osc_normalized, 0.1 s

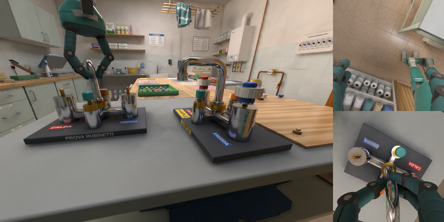R 553 -42 1002, -9 2 -100, -19 98 3, 7, tips 0 -11 145, 12 10 145, -12 14 147. L 301 380 1116, 0 0 -100, 0 -100 0, 126, tips 0 75 145, 12 -74 147, -12 -74 147. Base. Head -30 20. Camera 184 -46 1013, 81 -47 -34, -50 -87 0

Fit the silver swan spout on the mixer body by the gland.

[-0.013, 0.000, 0.001, 0.006, -0.046, 0.189, 1.00, 0.000, 0.001, 0.006, 0.000, 0.007, 0.006, 0.000, 0.000, 0.000, 0.000, 0.000, 0.000, 0.000, 0.000, 0.000, -1.00, 0.000, 0.000, 0.000, 0.000, 0.000, 0.000, 0.000, 0.000, 0.000, 0.000, 0.000, 0.000, 0.000, 0.000]
